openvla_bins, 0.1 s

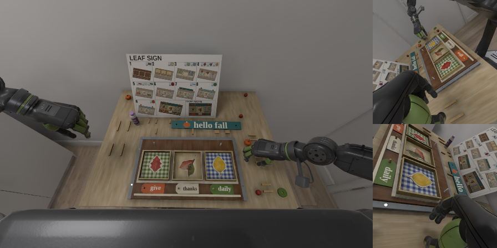R 275 151 576, 0 56 83, -86 -42 28, 31, tips 15 24 124, 24 70 125, 6 70 125, -10 40 66, -22 39 60. L -354 38 467, 0 56 83, -100 -1 0, 18, tips 15 -23 124, 15 -70 125, 6 -43 74, -10 -40 66, -21 -39 60. Base. Head 0 56. Camera 1406, 0 -56 -83

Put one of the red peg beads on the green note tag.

128 128 128 128 128 128 82 128 128 128 128 128 128 128 128 128 128 128 128 128 128 128 128 128 127 128 128 128 48 128 128 128 128 128 128 128 128 128 128 128 128 128 128 128 114 128 128 128 128
